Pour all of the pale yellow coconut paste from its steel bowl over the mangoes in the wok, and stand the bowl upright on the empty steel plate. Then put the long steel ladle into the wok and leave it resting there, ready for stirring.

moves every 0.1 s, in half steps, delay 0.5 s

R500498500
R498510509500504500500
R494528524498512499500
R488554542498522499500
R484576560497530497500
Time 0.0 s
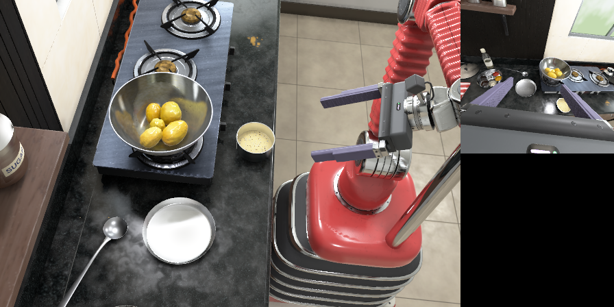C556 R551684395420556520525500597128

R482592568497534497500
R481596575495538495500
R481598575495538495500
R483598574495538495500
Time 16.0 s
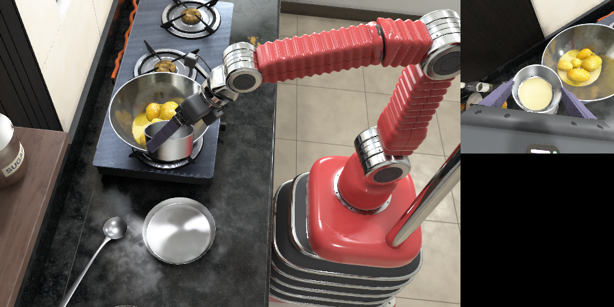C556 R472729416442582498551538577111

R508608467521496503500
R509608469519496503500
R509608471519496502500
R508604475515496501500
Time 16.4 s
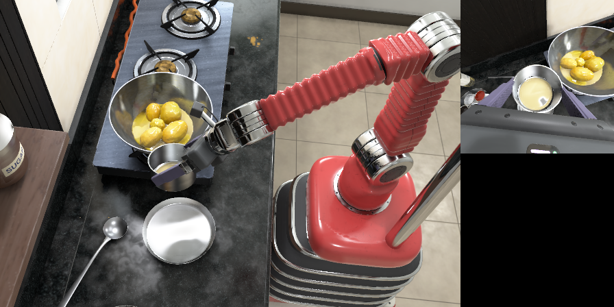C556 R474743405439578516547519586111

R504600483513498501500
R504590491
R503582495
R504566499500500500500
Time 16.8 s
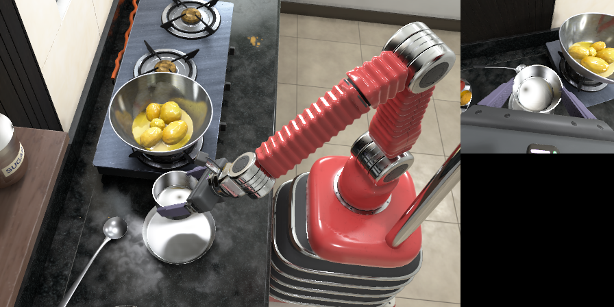C556 R475765398437573526544507589111

R502550500
R502534500
R500524500
R500512502
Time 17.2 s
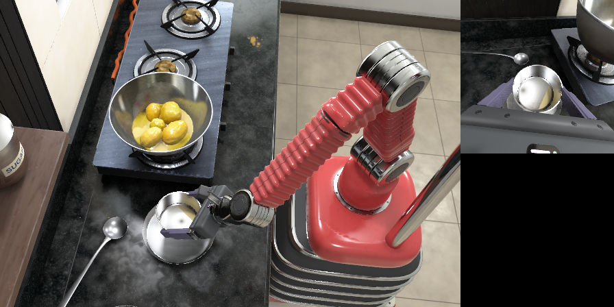C556 R476785395436571530543501590111

R500502502
hold
hold
hold
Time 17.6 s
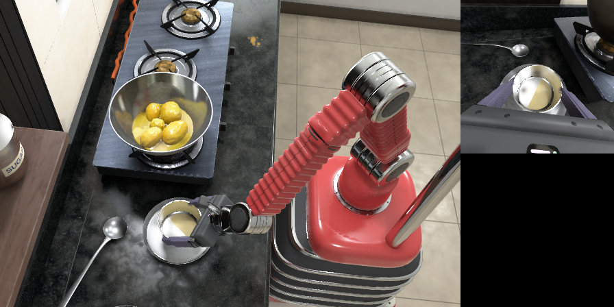C556 R476795395436571530543501590111

R502502501500500500517
hold
hold
hold
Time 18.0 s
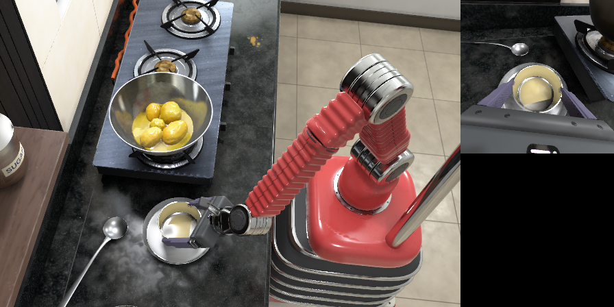C556 R476796395436571530543500590111

hold
hold
R500496500
hold
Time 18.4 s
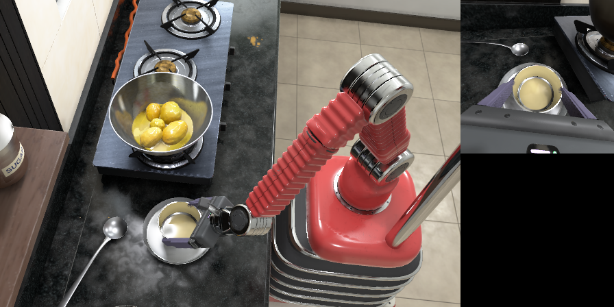C556 R476796395436570530543500590111

hold
hold
hold
hold
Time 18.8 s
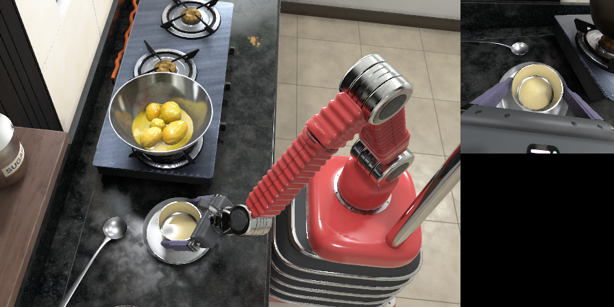C556 R476797395436571530543500590128

R503476497
R505450495
R500422490500496500500
R487414481499492502491
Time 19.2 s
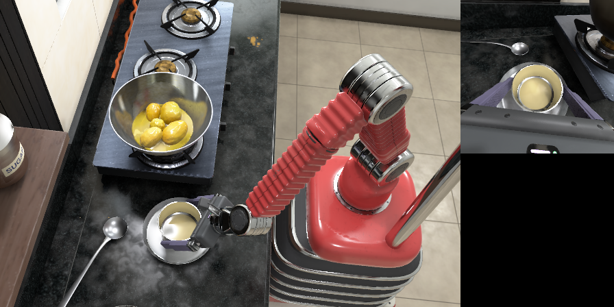C556 R476796395436571530543500590128

R454420464498482507500
R424440449496472509483
R405460441497464511500
R405468439497460511479
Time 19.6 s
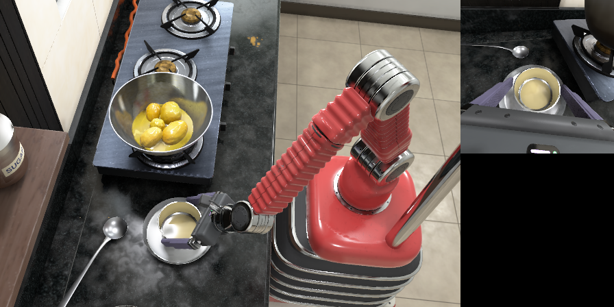C556 R477791394436571530543500590128

R409474438497458511500
R413476441496458509488
R423480445498458509500
R430482449501458506492
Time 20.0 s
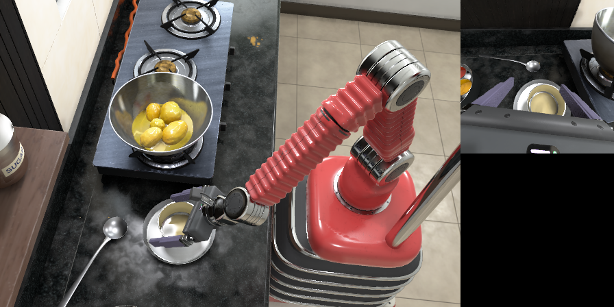C556 R466777387430568520530503595120

R440488455503458505500
R445488462503458505491
R463494474505466503500
R475494483502476501500
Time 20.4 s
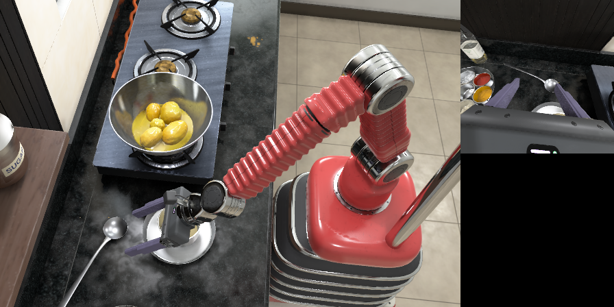C556 R448772375423564498502506600095

R485496487502484500500
R485496491502486500500
R486500493504484499492
R482502494508478498500
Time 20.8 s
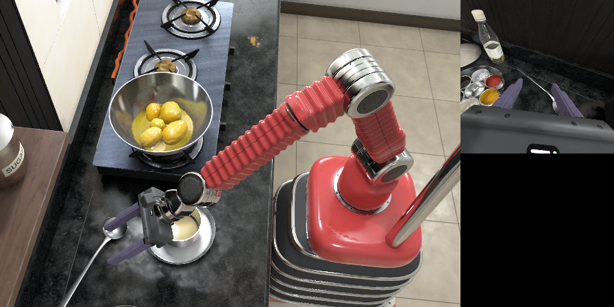C556 R436770367424561478474503597078

R480508495509470496491
R482514500513464495500
R484520512515462492491
R491524523517462492500
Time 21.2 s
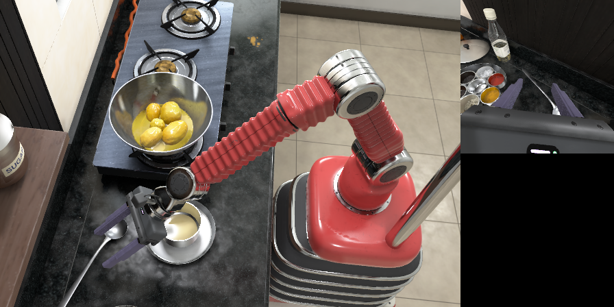C556 R433770365427562471463500593074

R496528534516464490493
R504532540518466487500
R506534548519468487496
R507530546516474490500
